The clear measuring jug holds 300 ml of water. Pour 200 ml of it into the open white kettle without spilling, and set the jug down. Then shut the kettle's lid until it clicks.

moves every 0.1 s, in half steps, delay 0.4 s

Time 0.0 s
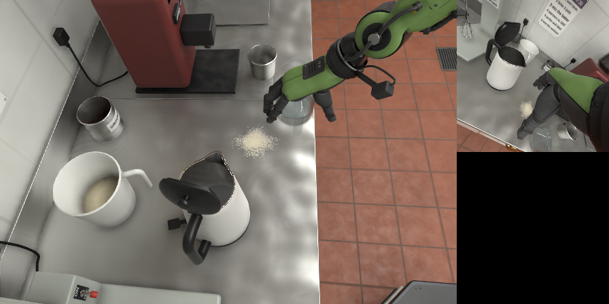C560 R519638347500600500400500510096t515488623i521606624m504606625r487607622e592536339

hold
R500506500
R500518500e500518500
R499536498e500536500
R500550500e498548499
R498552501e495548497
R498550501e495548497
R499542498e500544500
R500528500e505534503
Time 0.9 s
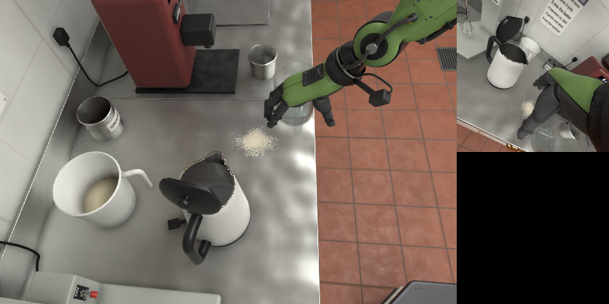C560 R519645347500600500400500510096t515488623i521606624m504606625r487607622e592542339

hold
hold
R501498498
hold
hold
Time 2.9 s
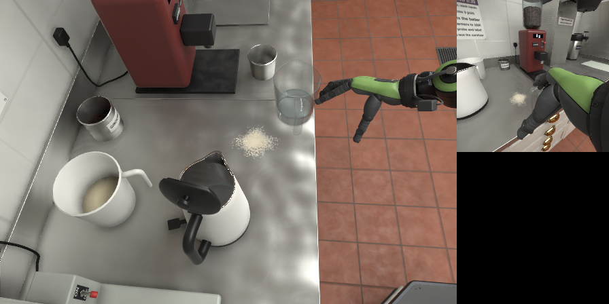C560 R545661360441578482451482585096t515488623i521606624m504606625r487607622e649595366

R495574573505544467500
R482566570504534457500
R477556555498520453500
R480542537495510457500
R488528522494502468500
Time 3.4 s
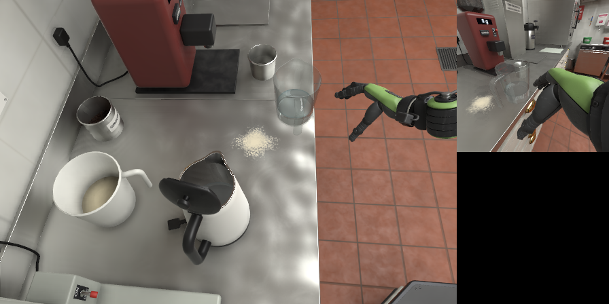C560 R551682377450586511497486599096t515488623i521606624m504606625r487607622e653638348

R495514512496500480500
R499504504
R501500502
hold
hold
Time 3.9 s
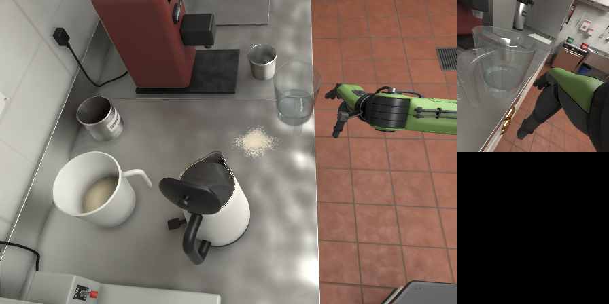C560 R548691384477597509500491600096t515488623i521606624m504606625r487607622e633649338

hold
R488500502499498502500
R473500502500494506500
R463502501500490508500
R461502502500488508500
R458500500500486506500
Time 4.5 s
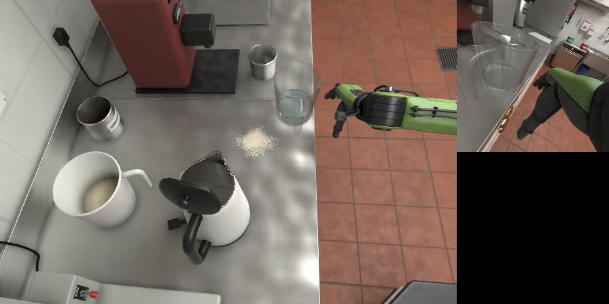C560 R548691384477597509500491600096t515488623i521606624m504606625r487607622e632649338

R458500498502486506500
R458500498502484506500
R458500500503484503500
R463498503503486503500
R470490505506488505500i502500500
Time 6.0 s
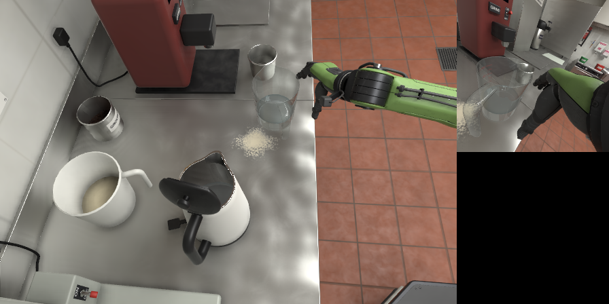C560 R531671390473595516478478595096t515488623i521606624m504606625r487607622e621642341

R410464473517462507500
R405482470516462512500
R408498467514466512500
R418508464512470513500
R439510471508478512500
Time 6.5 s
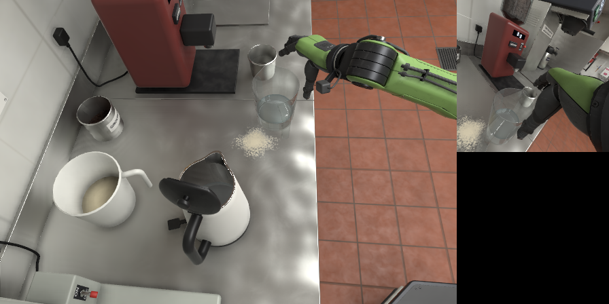C560 R516649386469592522456465583096t515488623i521606624m504606625r487607622e610639339

R460508479505486509500
R482504489
R494502495501498502500
hold
hold
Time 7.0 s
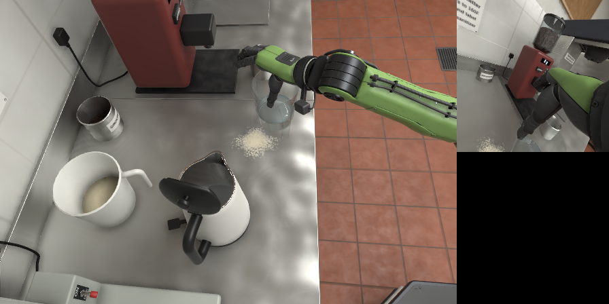C560 R495649378454586522441452565096t515488623i521606624m504606625r487607622e600640331

R501518502
R500536506498498501500
R500554506
R504564505498498501500
R518556503499498498500
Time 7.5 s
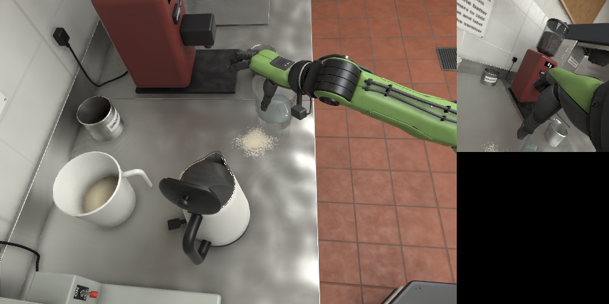C560 R494651377453585522440451563096t515488623i521606624m504606625r487607622e600640330

R530536503504500493500
R544516506507500489500
R549506508509502487500
R550504512509502487500
R549502516509504487500
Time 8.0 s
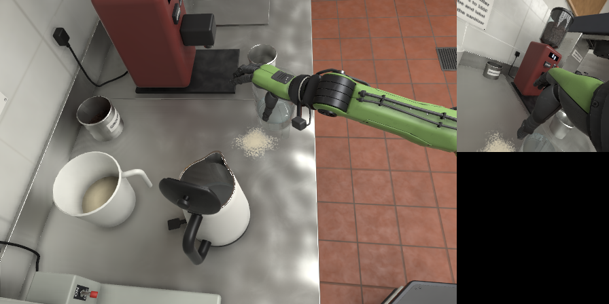C560 R496664379453586521439452563096t515488623i521606624m504606625r487607622e604644330

R546502519507504488500
R543500524507504489500
R542502529508504491500
R539500532506506492500t499500500
R534500538506506492500
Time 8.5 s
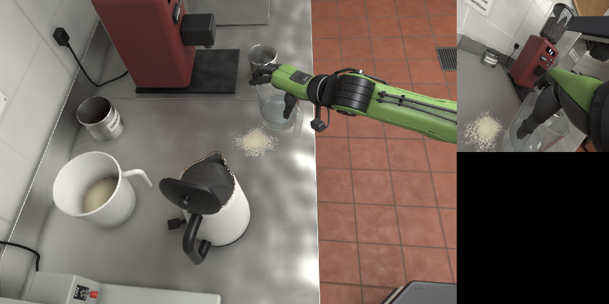C560 R509666382464589528435455561096t516488623i521606624m504606625r487607622e614645335

R531500541505506494500
R528500544505508496500
R525500547504508499500t499501500
R521500548502508499500
R520498550501508502500
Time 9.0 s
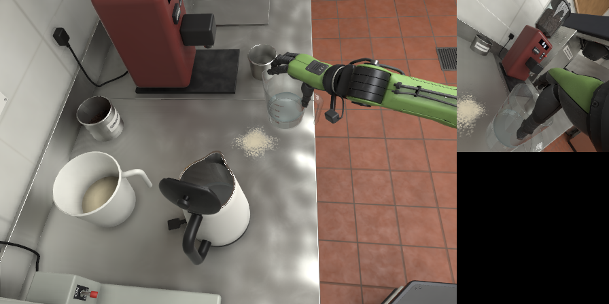C560 R520666391473589535434456561096t516487623i521606624m504606625r487607622e621643341

R514498552500508506500
R511494551500508508500
R512482532500508508500
R512466511500506506500t500502501
R509446495504506505500
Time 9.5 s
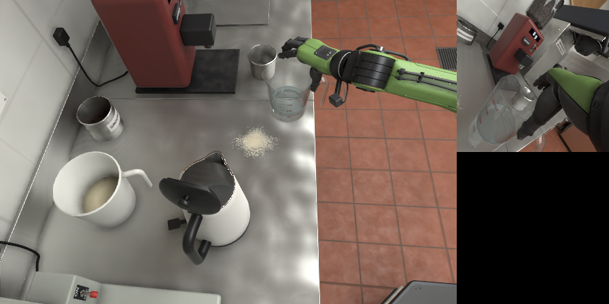C560 R526666406475589539440454566096t515487622i521606624m504606625r487607622e623639345

R509432489506504505500
R518438490505502515500t500501500
R528450496500500527500t500499500
R532466494493496533500
R527478492485492534500
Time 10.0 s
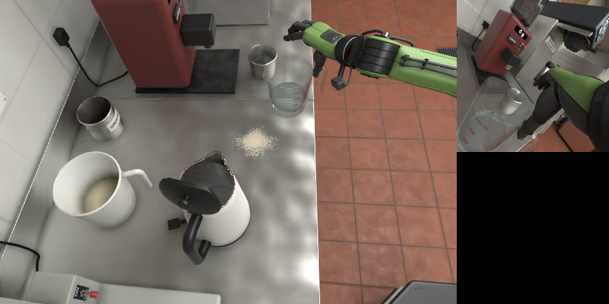C560 R529657409472587542446450568096t515488623i521606624m504606625r487607622e626635349

R518490490477490534500
R510500493469492535500
R506510498459494538500
R504516507452496540500
R505520511447500539500
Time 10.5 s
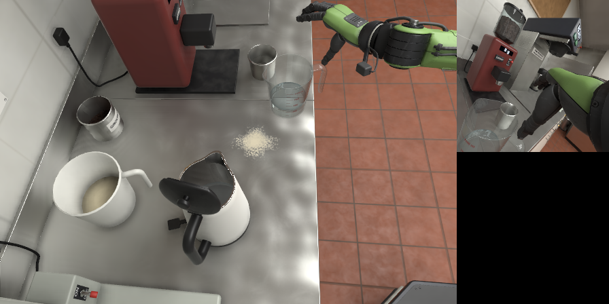C560 R535646407449578536459441570096t515488623i521606624m504606625r487607622e644622359

R506522513445502540500
R504524513445502540500
R504526513445504540500
R504526511445504538500
R505528509447504537500
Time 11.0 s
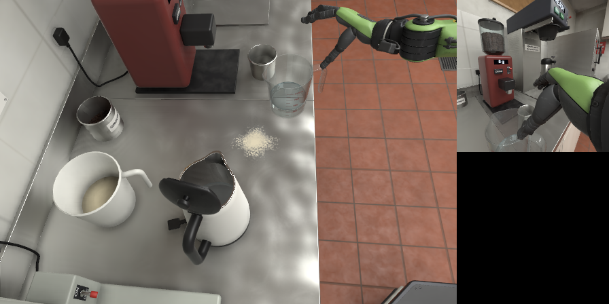C560 R535649407422563504474462589096t515488623i521606624m504606625r487607622e648617361

R506526506453504531500
R504522505460504525500
R502518501470504520500
R502512499479502513500
R500506500490502507500
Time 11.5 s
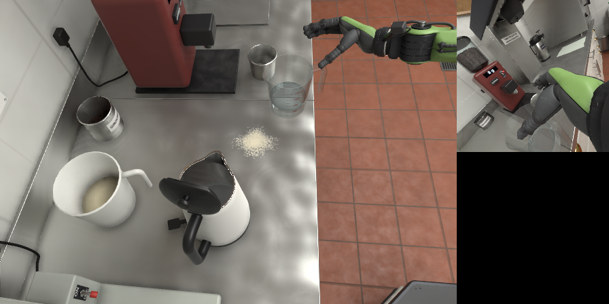C560 R536655409406528483483503598096t515488623i521606624m504606625r487607622e647626357

hold
hold
hold
hold
R502500499500500500500
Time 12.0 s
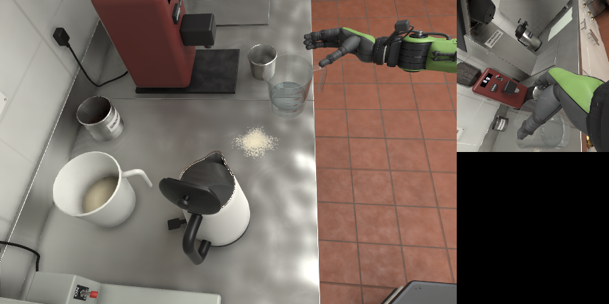C560 R536657410402511481484522596096t515488623i521606624m504606625r487607622e645630355

Rt501500500
Rt517510503i501507497m500503500r500501500
Rt548539497i502517492m500516497r499508497
Rt559569480i504530481m500529491r498521491
Rt538588459i504527480m500537482r496526486
Rt496582454i503518484m500530481r496527482
Rt479552468i502507492m501515488r497517486
Rt484520489m501505494r499506495
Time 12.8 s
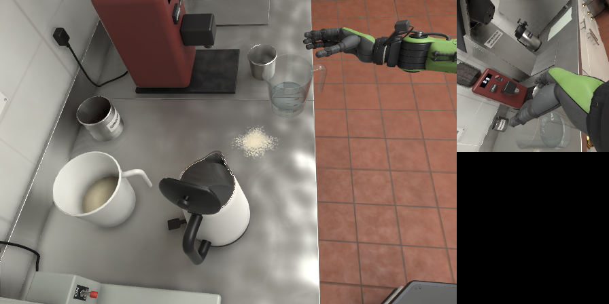C560 R536657410403511481484522596086t561521621i523623616m504622622r487616619e645629355

Rt493504500i500496502m500498501r500498501
R499498498t501499502i498475510m500481512r501489507
Rt501497502i497454506m500455515r502468512
Rt503496503i498453497m500445506r503449505
Rt503496502i499470489m500456495r503453495
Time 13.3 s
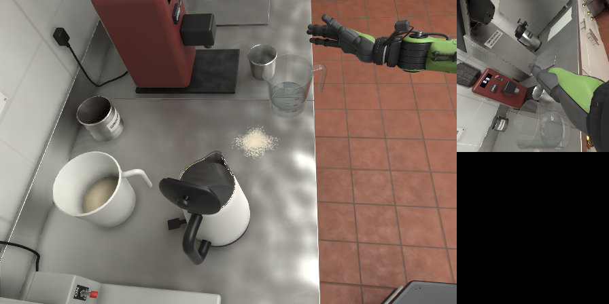C560 R536658410403511481484521596028t560601576i526636605m505650604r483640603e645629355

Rt503497501m500477493r502473492
Ri500496497m500491496
Rr500496498
R499502498r500498498
R498510494
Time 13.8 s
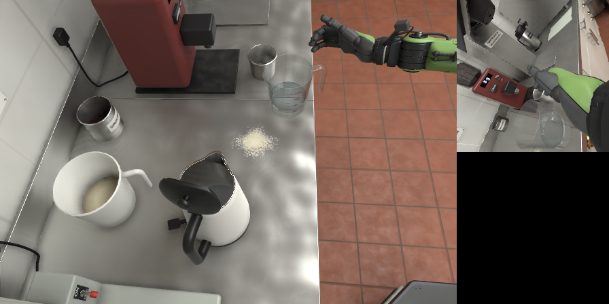C560 R536657410403511481484522596000t563597579i523582605m504587613r487582608e645629355

R497522490498502499500
R498538486495504497500
R497552484495506497500
R495560483497506497500
R490560482496506495500
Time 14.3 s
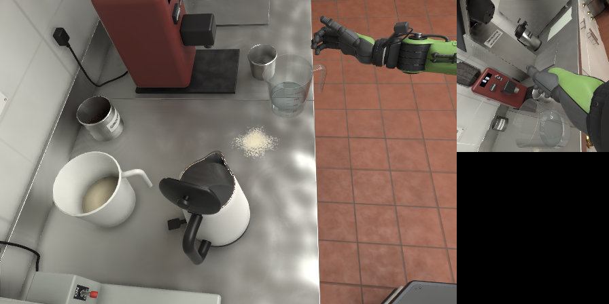C560 R536660409402512481484522596000t564596579i523581605m504584611r487579606e645631354

R484546482497506497500
R478530484499504498500
R478514484
R483506486500500500500
R491500490
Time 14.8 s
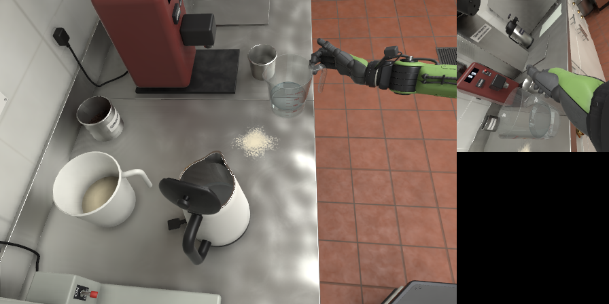C560 R534674405402514486490526596000t564596579i523581605m504584611r487579606e640640347

hold
hold
Ri499488494r500488494
Ri499487493r501486492
Ri500487493r501487492
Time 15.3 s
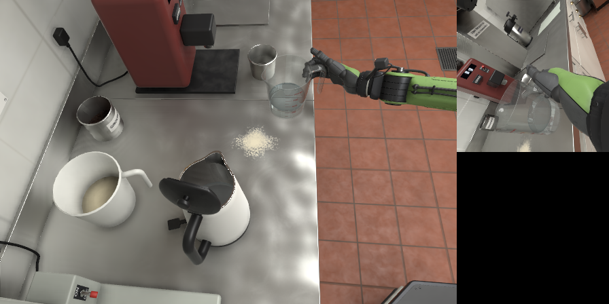C560 R530676402402514487491526596000t564596579i523581605m504585611r487579606e637643345

Ri500489491r501489490
Ri500491491r500490490
Ri500492490r500492490
Ri500494490r500493489
Ri500494490r500494489
